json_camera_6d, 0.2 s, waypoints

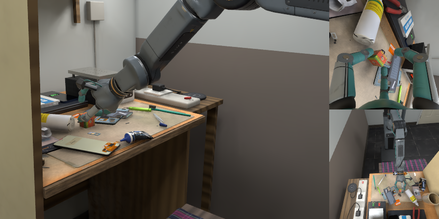R -226 1 964, -68 39 62, 29 -64 71, 55, tips 0 -36 146, 30 18 146, -31 18 146. Camera 341, 3 -96 -29
{"arm": {"position": [-0.226, 0.001, 0.964], "rotation": [-0.678, -0.662, -0.319, 0.288, -0.639, 0.713], "gripper": 0.055, "thumb": [0.000, -0.036, 0.146], "index": [0.030, 0.018, 0.146], "middle": [-0.031, 0.018, 0.146]}}

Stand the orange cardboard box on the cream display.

{"arm": {"position": [-0.235, 0.011, 0.973], "rotation": [-0.681, -0.656, -0.326, 0.279, -0.644, 0.712], "gripper": 0.046, "thumb": [0.000, -0.034, 0.146], "index": [0.027, 0.016, 0.146], "middle": [-0.028, 0.017, 0.146]}}
